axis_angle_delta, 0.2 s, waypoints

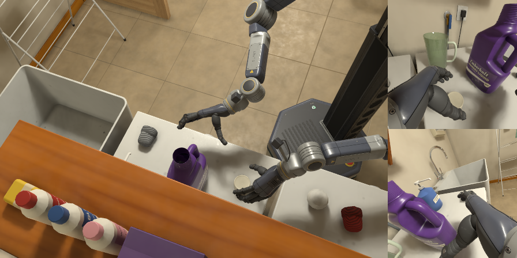R 648 48 138, 62 61 -48, 70 -71 1, 96, tips 15 -36 106, 21 130 107, 4 131 108, -13 131 105, -31 124 85. L 566 227 91, 43 -51 -74, -80 -59 -5, 91, tips 15 6 124, 21 -100 125, 4 -100 125, -12 -100 122, -28 -100 105. Camera 733 517 1214, -6 -43 -90, -92 37 -11

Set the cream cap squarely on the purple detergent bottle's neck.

right position: 4.2 4.3 -3.4; rotation: -0.32 0.65 0.69 0.5; thumb: 0.0 0.7 0.7; index: 0.0 -1.1 0.9; middle: 0.0 -1.1 0.9; ring: 0.0 -1.3 1.0; little: 0.2 -1.2 1.2
left position: 0.7 -0.7 -4.9; rotation: 0.76 -0.15 -0.63 0.3; gripper: 6.8; thumb: -0.1 -1.2 0.0; index: 0.0 1.2 0.0; middle: 0.0 1.1 0.0; ring: 0.0 1.1 0.0; little: 0.0 0.8 0.4
